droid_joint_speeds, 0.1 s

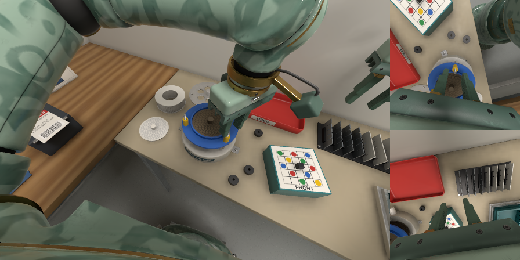R joints 135 48 -113 92 -104 108 11, 561 -284 167, 0 1 -100, -9 -100 -1, 37. L joints 120 14 -87 111 141 -112 3, 407 -1 146, 1 0 -100, -74 67 -1, 30. Torso joints 188. Base. Head 17 56. Camera 205 21 408, 54 17 -83, 30 -95 0

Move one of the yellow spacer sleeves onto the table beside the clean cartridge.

[0.00, -0.01, 0.00, -0.01, 0.00, 0.00, 0.00, 0.66, -0.31, 0.03, -0.12, 0.14, -0.42, 0.14, 0.01, 0.73, 0.000, 0.000, 0.000, 0.00, 0.00, 0.00]
